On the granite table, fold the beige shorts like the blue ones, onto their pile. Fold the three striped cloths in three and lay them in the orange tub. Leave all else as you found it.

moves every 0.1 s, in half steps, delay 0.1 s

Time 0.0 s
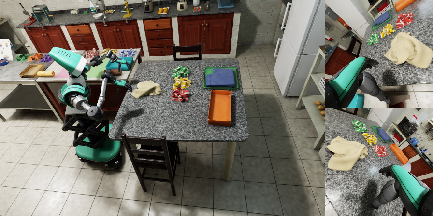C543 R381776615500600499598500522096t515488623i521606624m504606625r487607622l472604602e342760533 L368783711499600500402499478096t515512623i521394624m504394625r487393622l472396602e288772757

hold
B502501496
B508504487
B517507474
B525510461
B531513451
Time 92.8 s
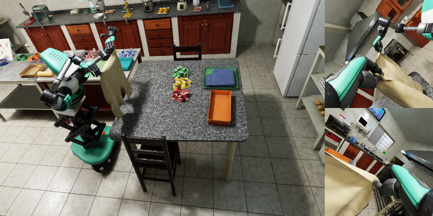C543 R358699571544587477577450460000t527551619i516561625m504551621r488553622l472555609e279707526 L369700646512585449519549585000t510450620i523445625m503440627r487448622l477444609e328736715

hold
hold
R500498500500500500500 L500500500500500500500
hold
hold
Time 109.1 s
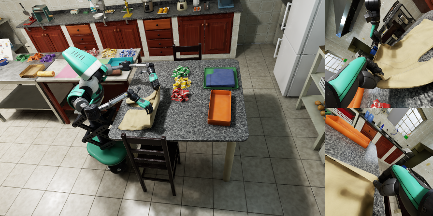C543 R439794559519598491588479458000t527551619i516561625m504551621r488553622l472555609e348738513 L449794632524592469500532595000t510450620i523445625m503440627r487448622l477445609e374775717

R537534492502500505500 L534534493502498501500
R537534492503500503500e521510518 L534536493502496501500
R535536491503500503500 L534534493504496501500
R534536493502500505500 L534534493504496501500
R532540492502502505500 L532538494504496501500
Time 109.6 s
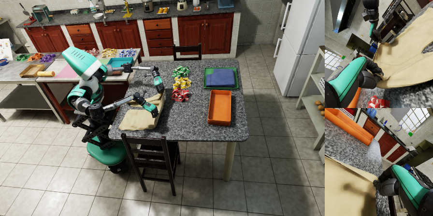C543 R448803557515599493589484458000t527551619i516561625m504551621r488553622l472555609e353742517 L458803630523593472498529596000t510450620i523445625m503440627r487448622l477445609e378776709

R532540492502502505500 L530540494504496501500
R530540494502500505500 L528540493504496501500
R528542493502500505500 L528540493504496501500
R525542494503500503500 L525542494503496503500
R524544494502500505500e518520521 L523544495505496504500
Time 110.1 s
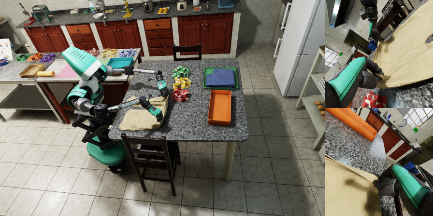C543 R456814556509599495590489457000t527551619i516561625m504551621r488553622l472555609e359748523 L466814628522595476495526597000t510450620i523445625m503440627r487448622l477445609e382778699

R522546493504500506500e516518521 L521546495506496502500
R521544495502500505500 L519544494506496502500
R517536495503500503500 L514536496506498502500
R511526498501500503500 L510524497504498501500
R503514497 L505512498502498501500
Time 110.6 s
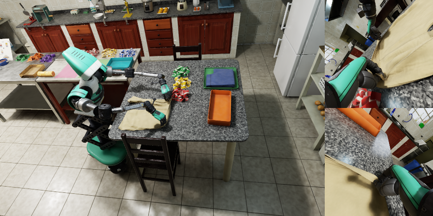C543 R461825555505600498590495457000t527551619i516561625m504551621r488553622l472555609e363753528 L470825627520596481492521597000t510450620i523445625m503440627r487448622l477445609e384779689

R500504500
L499500502
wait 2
Rt494522487 L500500500t509475486r500501500l497502500
R500500500t492515493i504480493m500500501r500501500l500501500 Lt508483492i497514494m501512495r500499500l496501500
Rt490499501i504489497m500504503r500503500l500503500 Lt506500500i497505498m501507497r500496500l497498500
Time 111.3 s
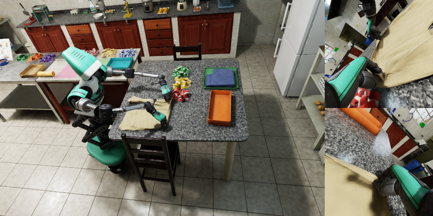C543 R461826555505600498590495457000t527551619i516561625m504551621r488553622l472555609e363754529 L471826627519596482491520598000t510450620i523445625m503440627r487448622l477445609e384779688

Rt488487505i503495500m500506504r500504500l500505500 Lt505512504i498498500m501503498r500495500l496496500
R500500500t485485505i502496499m500506503r500504500 Lt506514505i498497500r500495500l496496500
Rt484486503i502495499 Lt507514505m501503498l495497500
Rt489490501i502497499m500504501r500503500l500502500 Lt505512502i499496500m500500499r500496500l496496500
Rt494492499i501501499m500504500r500503500l500503500 Lt503510501i500497500m500498500r500496500l497495500
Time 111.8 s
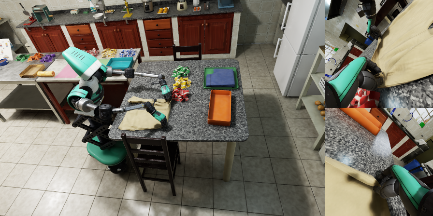C543 R461826554505600498590495457007t515536625i521558626m504557625r488558622l472560609e363755529 L471826627519596482491520598006t515463624i521443625m504442625r487443622l474440609e384779688

Rt499497500m500503500 Lt500503500r500497500l499497500
Rt504502500i499503500 Lt498498499l501499500
Rt505501500i499505501m500503500r500503500l500503500 Lt498498499i500497500m500496500r500497500l501498500
Rr500503500l500503500 Lt499500499
Rm500503500r500503500
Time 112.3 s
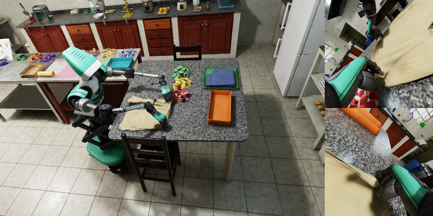C543 R461826555505600498590495457015t513531625i521561625m504561625r488561622l472563609e363755529 L471826627520596482491520597014t516469625i521439625m504440625r487439622l472436609e384779688

hold
Rt500498500i500502500m500503500r500502500l500502500 Lt500503500i500497500m500497500r500497500l500497500
Rt500497500i500503500m500503500r500503500l501503500 Li500497500m500497500r500497500
Lr500497500
Rl500502500
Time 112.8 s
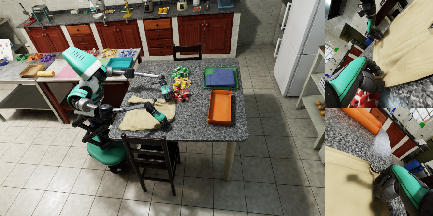C543 R461826555505600498590495457021t515529624i521565626m504565625r488565622l472567609e363755529 L471826627520596482491520597022t515472624i521435625m504435625r487434622l472432609e384779688

Rt500498500i500502500m500502501r500502500l500502500 Lt500503500i500497500m500497500r500497500l500497500
Rt500497500i500503500m500504501r500503500l500504500 Li500497500m500497500r500497500
Rm500503500l500503500 Lt500503500l500497500
hold
hold
hold
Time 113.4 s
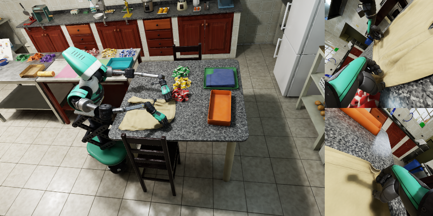C543 R461826555505600498590495457029t514525624i521569626m504569625r488569622l472572609e363755529 L471826627520596482491520597029t515475624i521431625m504431625r487430622l473428609e384779688

Rt501498500i500502500m500502500r500502500l500502500 Lt500503500i500497500m500497500r500497500l500497500
Rt501496500i500503500m500503500r500503500l500503500
Rm500503500r500503500 Li500497500m500497500
Rt500498500
R500496500 L500496500
R500482500 L500482500
R498462499 L499462502
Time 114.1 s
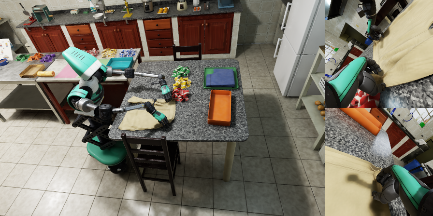C543 R461826555505600498590495457036t515521624i521572626m504572625r488573622l472574609e363755529 L471826627519596482491520597035t515478624i521428625m504428625r487427622l473425609e384779688

R498440499 L497438503
R498424499500498500500t500499500i500501500m500501500r500501500l500502500e491464490 L493424508t500502500i500499500m500499500r500498500l500498500e503468527
R494424500502488501500e486460485 L489424513505498504500
R484434497501478503500t500498500i500502500m500502500r500502500l500502500e478468473 L484436522507496509500t500503500i500498500m500497500r500497500l500497500
R470446494501472504500t500498500i500502500m500502500r500502500l500502500 L474446531509494512500i500498500m500498500
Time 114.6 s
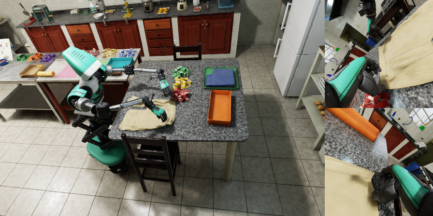C543 R460810555505600498592495462037t515521624i521573626m504573625r488574622l472576609e361747526 L469810629518597484490518598038t515480624i521427625m504427625r487426622l473424609e385772693

R461450490501468503500t500498500m500502500r500502500 L467448544509494512500t500503500i500497500m500497500r500498500l500498500
R448456490501468503500t500497500i500502500m500502500r500502500l500502500 L458454551509494512500
R442458490501470503500m500502500r500502500 L454458558509494512500t500503500i500498500m500498500r500498500l500498500
R438462489501472504500t500497500i500503500m500502500r500502500l500502500 L453462560509496512500
R438466489501472504500m500502500r500502500l500502500 L453464562509496512500t500503500i500498500m500498500r500497500l500497500
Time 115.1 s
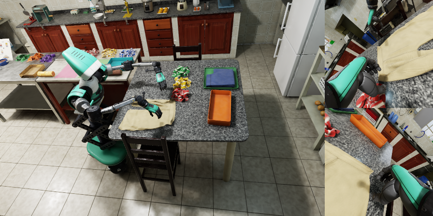C543 R448798552503600499599497488044t515517624i521576626m504576625r488577622l472579609e350743514 L459798642509599492483509598045t515483624i521423625m504423625r487423622l473421609e382768705

R436466488501472504500t500498500i500503500m500502500r500502500l500503500 L449466558509496512500i500498500m500498500
R436466490501470504500t500498500m500502500r500502500e445494463 L449466558509494510500i500498500m500498500
R436464490501470503500r500502500 L448466556509494510500
R437464492501470504500 L449466554508494507500
R439464493501470504500 L448468551505494504500e463482550
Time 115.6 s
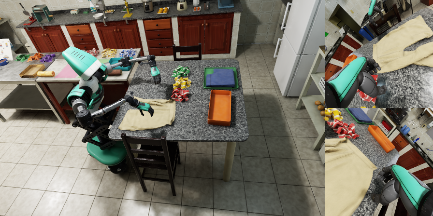C543 R432789549501600500599499514049t515515624i521579626m504579625r487579622l472582609e336742504 L446789657501600500478500598049t515485624i521421625m504421625r487420622l473418609e375764719

R439464493501468504500 L446468551505492504500e456480552
R436464494501468504500 L443468552505492504500
R434464495499468504500 L442468549504492501500
R432466495499468504500 L440472551504494501500
R432468495499470504500 L438472550506494502500
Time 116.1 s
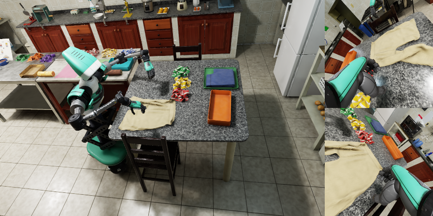C543 R415780548499600498591502541049t515515624i521579626m504579625r487580622l472582609e323744498 L432781670499600504471496596050t515485624i521421625m504421625r487420622l473418609e363760732

R431468497501470504500 L438474550505492504500
R431470497500470506500 L439476546505492504500
R442476496499474504500 L448482539503494503500
R458484498499482504500 L462488529502496501500
R477490498501490503500 L479494516
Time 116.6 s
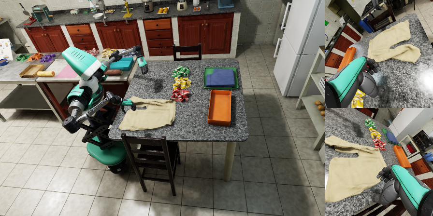C543 R399773547497600497578504562049t515515624i521579626m504579625r487580622l472582609e312747495 L417775682498600508466492594050t515485624i521421625m504421625r487420622l473418609e349757742

R494496500501496503500
hold
hold
hold
hold
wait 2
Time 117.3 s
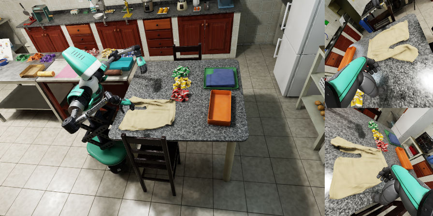C543 R397772547496600497576505564049t515515624i521579626m504579625r487580622l472582609e311747495 L415775683497600508465492593050t515485624i521421625m504421625r487420622l473418609e346756743

hold
L499498502 B499499503
B498496512
B496491526
B494486540
L499498497 B492482552
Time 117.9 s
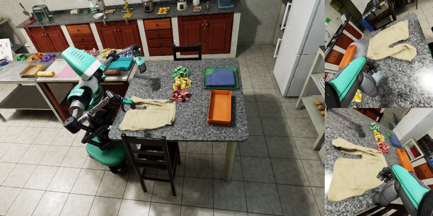C543 R399772550496600497573505568049t515515624i521579626m504579625r487580622l472582609e315747494 L411775688497600508461492592050t515485624i521421625m504421625r487420622l473418609e340756743

B490479562
B489476570
R498500499 B489474575
B489472578
B488472579
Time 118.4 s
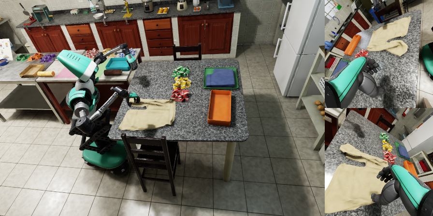C543 R407772567497600496555505583049t515515624i521579626m504579625r487580622l472582609e337747492 L386774703495600507440492580050t515485624i521421625m504421625r487420622l473418609e307756741

B488473576
B489476571
B491479563
B492482554
B494486542
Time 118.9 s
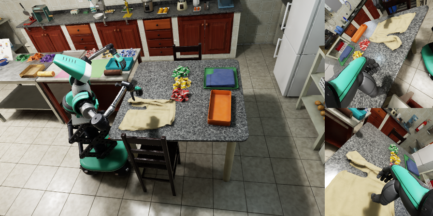C543 R411772586498600495532505595049t515515624i521579626m504579625r487580622l472582609e363747496 L356774712494600505422492562050t515485624i521421625m504421625r487420622l473418609e269756728

B495490528
B498495514
hold
hold
hold
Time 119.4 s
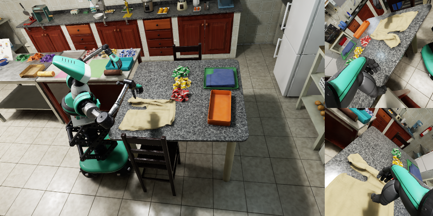C543 R412772591499600495525505597049t515515624i521579626m504579625r487580622l472582609e372747499 L348774713493600505418492556050t515485624i521421625m504421625r487420622l473418609e257756722

hold
hold
R512506502501504498500 L505504485500498500500
R526514509503508499500 L511512468500494500500
R543522515503514499500 L520522450499492497500
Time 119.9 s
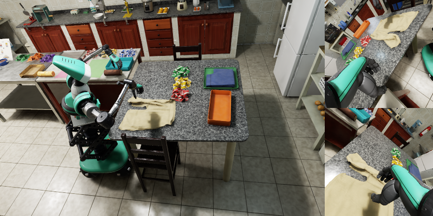C543 R414773592499600496527504596049t515515624i521579626m504579625r487580622l472582609e372747499 L349775711493600505417492555050t515485624i521421625m504421625r487420622l473418609e257756722

R553528517505518498500 L525526437499490497500
R559532519506520496500 L527528429499490497500
R561532520506522496500 L526528427499488497500
R561530520504522495500 L526528427499488497500
R561530520504522495500 L528528427497488497500
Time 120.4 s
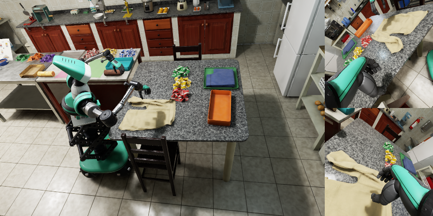C543 R428780596500600500543500590049t515515624i521579626m504579625r487580622l472582609e376748503 L355782694494600504412493547050t515485624i521421625m504421625r487420622l473418609e260758722

R559532519506520496500 L528528427498488495500
R559532519506520496500e516496521 L527530429499488496500
R559532519506520496500 L526528428499488497500
R560528521506522494500 L526528427499490497500e549510500
R560532521504522495500 L526528427499490497500
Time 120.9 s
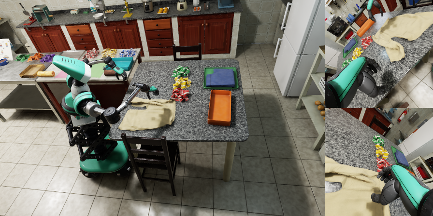C543 R444789602504600504558495581049t515515624i521579626m504579625r487580622l472582609e381747509 L363790676496600502407496538050t515485624i521421625m504421625r487420622l473418609e269762723

R561530520504520495500 L527528429499488497500
R559532519506520496500 L527528429497488497500
R559532519506520494500 L526530428497488497500
R559532519505522493500 L526528427499488496500
R558530521504520495500e518502540 L527526431499488496500
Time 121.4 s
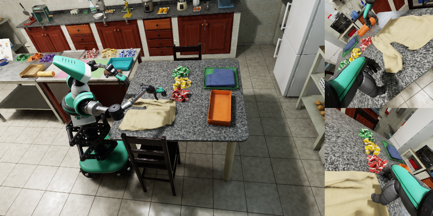C543 R459797607508599507572489569050t515515624i521579626m504579625r487580622l472582609e387749518 L370797657498600500404498528050t515485624i521421625m504421625r487420622l473418609e285766721

R547524517503516497500 L523522442499492497500
R536516513503512497500 L517516459499494497500
R517508506503508497500 L506508477
R506500502 L501502492500498500500
hold
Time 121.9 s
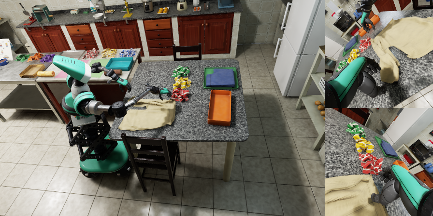C543 R469802610511599509579486560050t515515624i521579626m504579625r487580622l472582609e391750527 L374802646500600500403500522050t515485624i521421625m504421625r487420622l473418609e298770717

hold
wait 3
L499500502
R499500502
L500500500
hold
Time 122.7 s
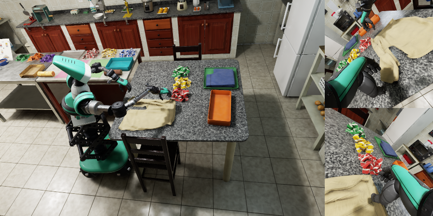C543 R469802610511599509579486560050t515515624i521579626m504579625r487580622l472582609e390750526 L374802646500600500402500522050t515485624i521421625m504421625r487420622l473418609e298770717

hold
R502500501500496500500 L501500498502506501500
R502502505501492498500m500501500 L504502495502514501500
R504506508503488499500 L507506492503524503500e507494498
R505508510504486499500 L508508490505530504500
